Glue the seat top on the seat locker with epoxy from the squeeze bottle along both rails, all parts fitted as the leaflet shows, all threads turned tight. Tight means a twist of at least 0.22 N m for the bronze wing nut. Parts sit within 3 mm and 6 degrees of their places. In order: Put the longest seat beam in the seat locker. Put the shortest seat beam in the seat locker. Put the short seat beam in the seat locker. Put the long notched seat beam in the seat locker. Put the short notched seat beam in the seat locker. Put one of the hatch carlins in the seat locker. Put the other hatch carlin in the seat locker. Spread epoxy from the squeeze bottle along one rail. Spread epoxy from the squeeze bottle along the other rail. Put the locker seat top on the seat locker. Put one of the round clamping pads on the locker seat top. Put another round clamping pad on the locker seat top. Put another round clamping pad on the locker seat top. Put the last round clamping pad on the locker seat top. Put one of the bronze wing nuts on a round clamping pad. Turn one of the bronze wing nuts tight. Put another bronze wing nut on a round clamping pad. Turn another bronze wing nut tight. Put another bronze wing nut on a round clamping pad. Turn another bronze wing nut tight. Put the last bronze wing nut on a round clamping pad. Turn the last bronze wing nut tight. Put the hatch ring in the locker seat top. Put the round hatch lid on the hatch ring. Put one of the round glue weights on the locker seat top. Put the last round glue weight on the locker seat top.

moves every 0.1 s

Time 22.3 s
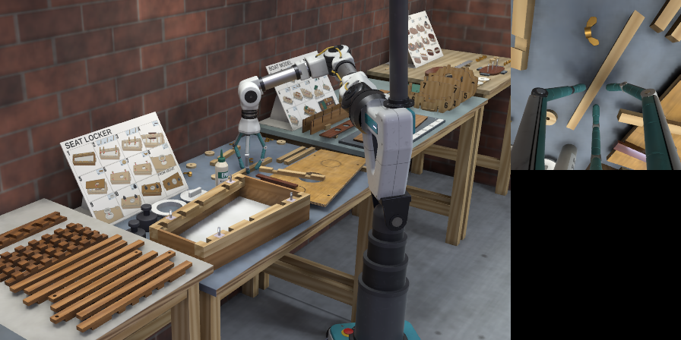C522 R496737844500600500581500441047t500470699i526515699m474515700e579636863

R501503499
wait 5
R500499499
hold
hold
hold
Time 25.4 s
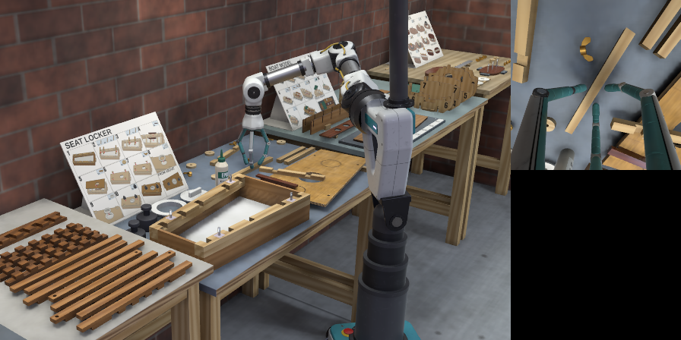C522 R499735851500600500581500441044t500471699i524514699m476514700e583632863

R501512499t500498500
R501507499
hold
R501501499
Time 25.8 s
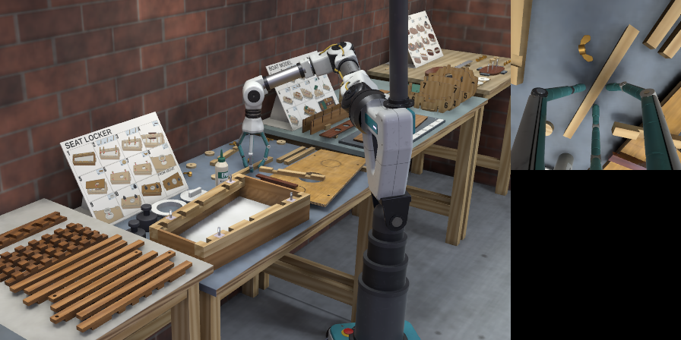C522 R499738851500600500581500441047t500470699i526515700m474515699e582633863

hold
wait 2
Rt500502500i497498500m502499500
Rt500505500i495497500m504498500
Ri495497500
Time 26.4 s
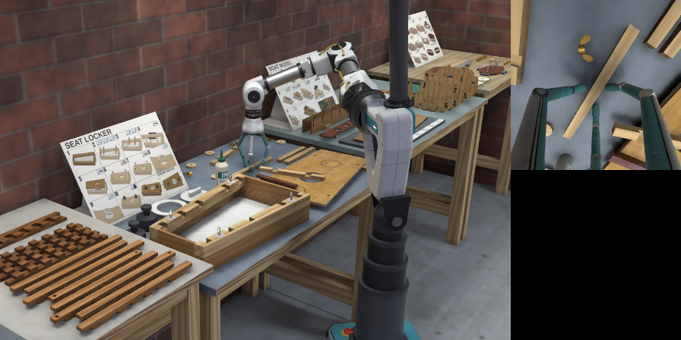C522 R499738851500600500581500441042t500473699i523513700m476514699e582633863

Rt500504500i495497500m504498500
Rt500504500i495497500m504498500
Rt500504500i495497500m504498500
Rt500504500i495497499m504498500
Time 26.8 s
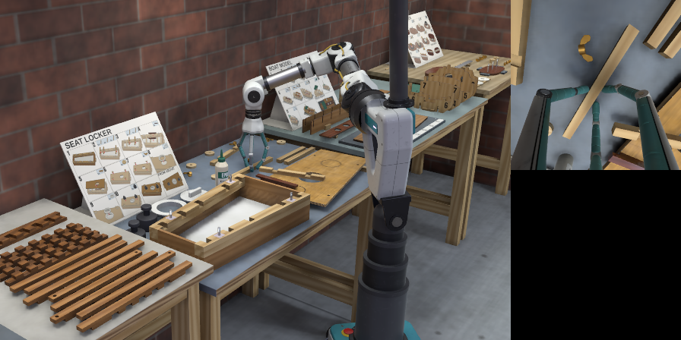C522 R499738851500600500581500441029t500478699i517510700m481511699e582633863

Rt500500501i495497499m504498500
Rt500499500i499499500m503498500
Rm503497500
Rm503498500
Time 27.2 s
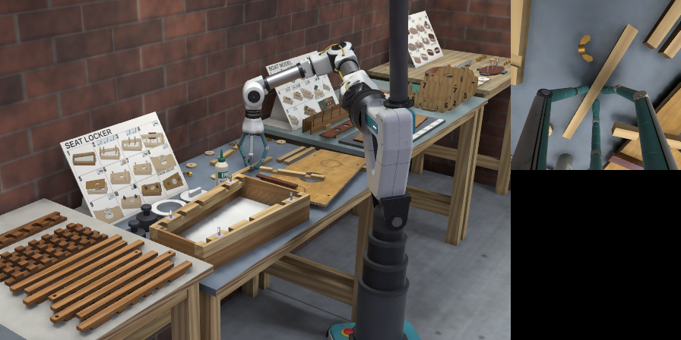C522 R499738851500600500581500441025t500477700i515509700m485509699e582633863

Rm504498500
Rm504497500
Rm504497500
Rm504497500
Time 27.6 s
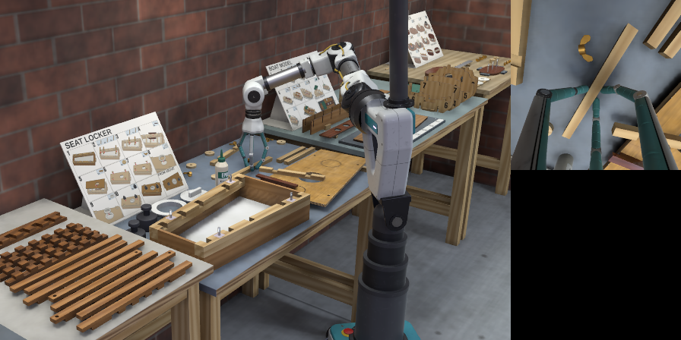C522 R499738851500600500581500441023t500477700i515508700m489507700e582633863

Rm505496500
Rm505496500
Rm506496499
Ri498499499m503497498
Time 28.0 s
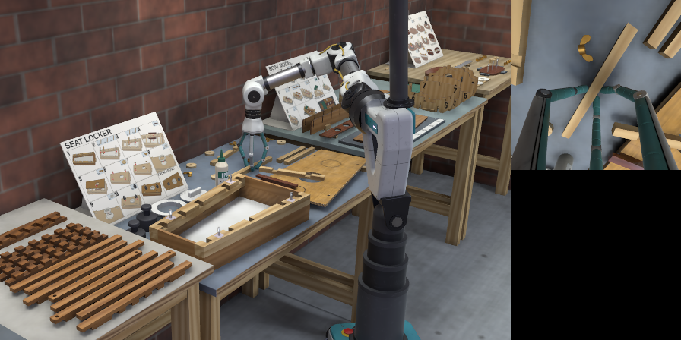C522 R499738851500600500581500441021t500476700i515508700m493506701e582633863

Rt500506498i494496498m505495497
Rm505495497
Rt500505499i496498499
Ri498499499m504494498
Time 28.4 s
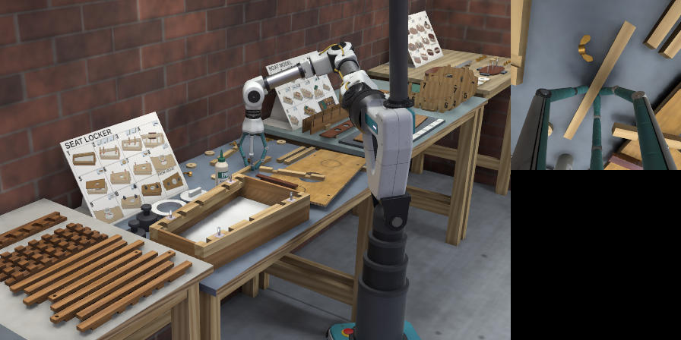C522 R499738851500600500581500441016t500477699i510506698m495506699e582633863

hold
Ri500499500
hold
hold
R501489499
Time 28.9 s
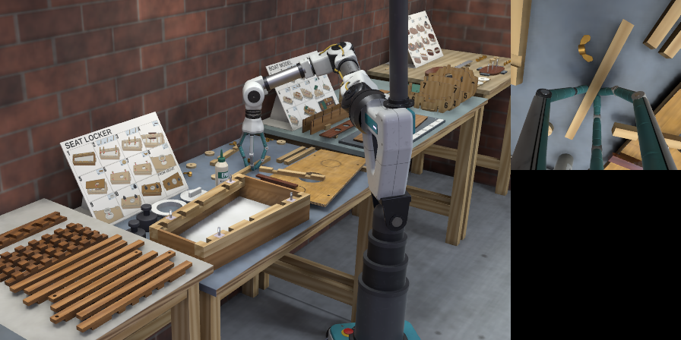C522 R499738851500600500581500441016t500476700i510506698m495506699e582633863

R501478498500499500500
R502461492500494500500
R503446483500488500500
R505434470499478500500e514491499
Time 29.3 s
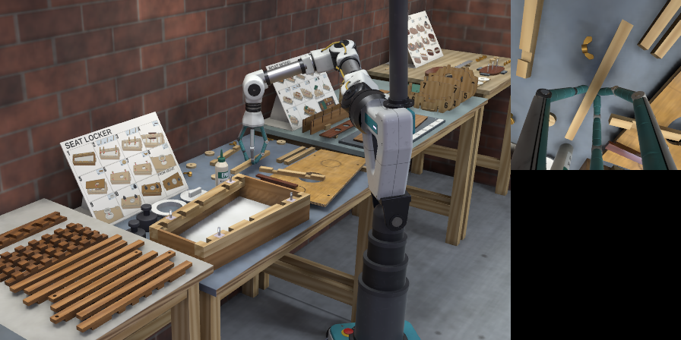C522 R500730849500600500583500445016t500476700i510506698m495506699e585631863

R507427459499469501500e512495499
R510432444499463501500e504499499
R512443432500459501500e497505501
R514463420500459500500
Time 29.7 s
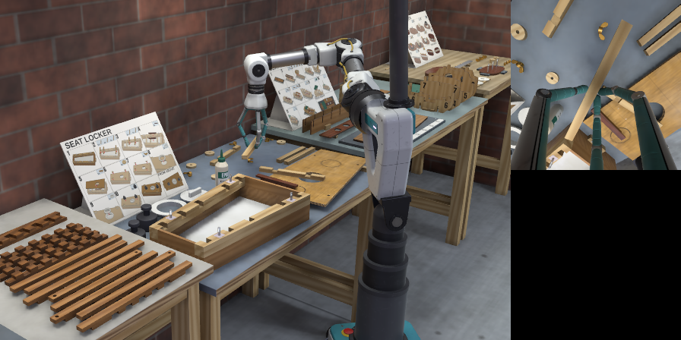C522 R502709834499600499597501477016t500476700i510506698m495506699e587629862

R514479412500459500500
R514491408499460500500
R512496406499460500500
R508498405499460501500
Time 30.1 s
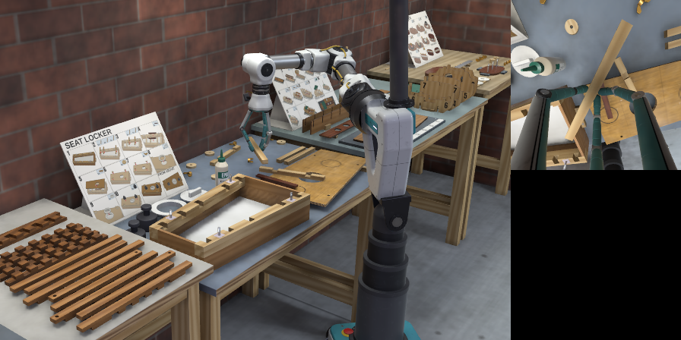C522 R506704807499600499598501520016t500476700i510506698m495506699e575639863

R505498405499461501500
R508498406499461501500e404572464
R514498408500462501500e409549458
R519504419500466502500e429523461
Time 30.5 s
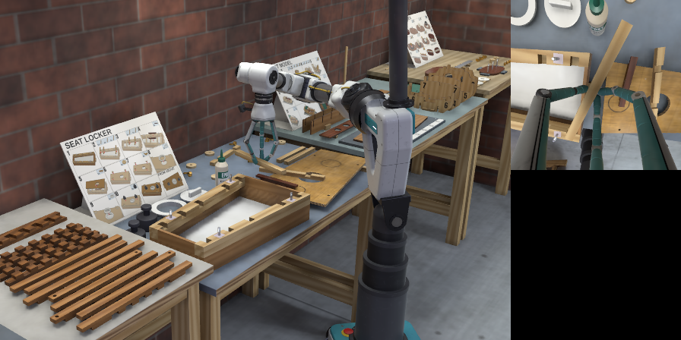C522 R508705779499600497582502558016t500476700i510506698m495506699e546662854

R521511434500472502500e450506470
R516519458500481501500e476501485
R511521478
R505517491
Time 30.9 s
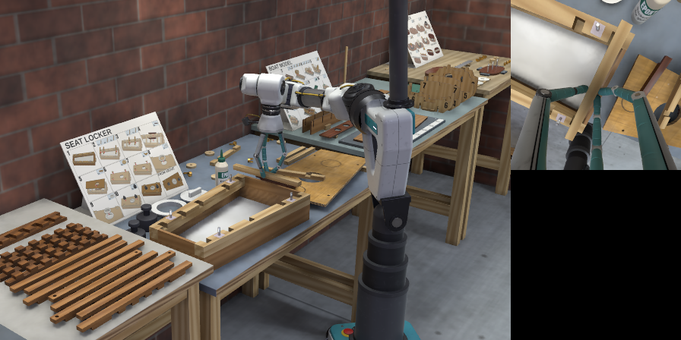C522 R513709762498600498565503576016t500476700i510506698m495506699e532665845

hold
hold
hold
hold
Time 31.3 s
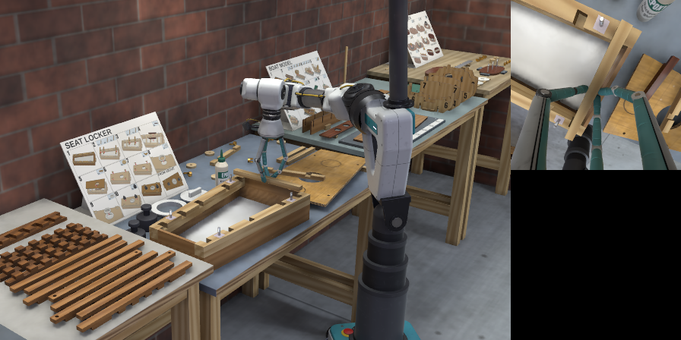C522 R513712762498600497564503577016t500476700i510506698m495506699e533665846

hold
R501500499
R501502498500501501500
R502504498
R502506498
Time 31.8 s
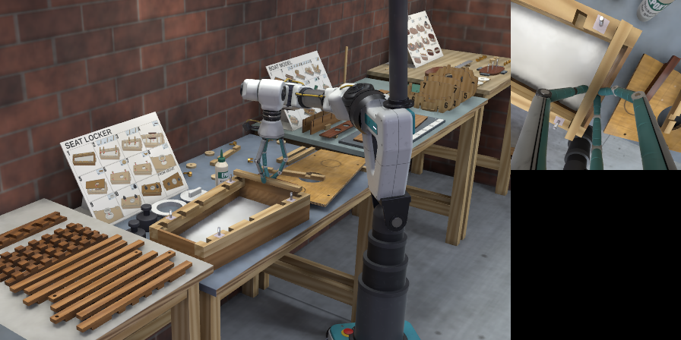C522 R513713762497600497564504576016t500476700i510506698m495506699e533665846

R502506498500501501500
R502507498
R502507499
R501507499
